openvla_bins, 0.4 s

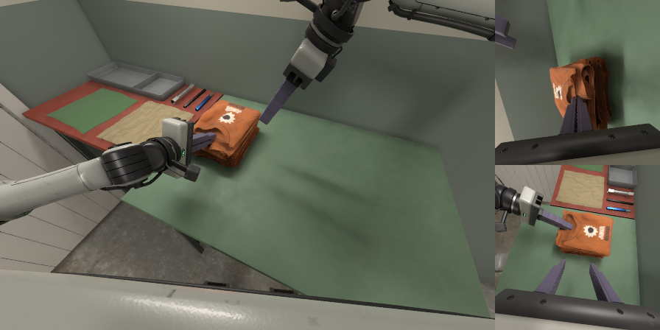R 57 -136 424, -39 42 82, 40 -72 56, 60. L -111 -83 521, 35 -32 88, -20 89 40, 2. Base. Head 5 52. Camera 1237, 0 -62 -79

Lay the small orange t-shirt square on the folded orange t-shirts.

128 128 128 128 128 128 119 126 127 119 128 128 128 9 128 128 128 128 128
